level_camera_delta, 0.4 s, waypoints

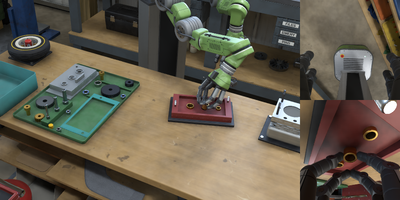R 232 930 1241, -51 82 -26, 44 0 -90, 20, tips 18 -17 147, 18 19 146, -18 6 145, -18 -6 145. L 408 953 1632, 0 100 0, -84 0 -54, 126, tips 18 74 147, 18 -74 147, -18 -74 147, -18 74 147. Base. Camera 984, 1 60 80, 100 -2 0

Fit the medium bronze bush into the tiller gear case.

R496504498505500490485t500510496i500485495m500489495r500511495 L500500500500500500500 B500500501
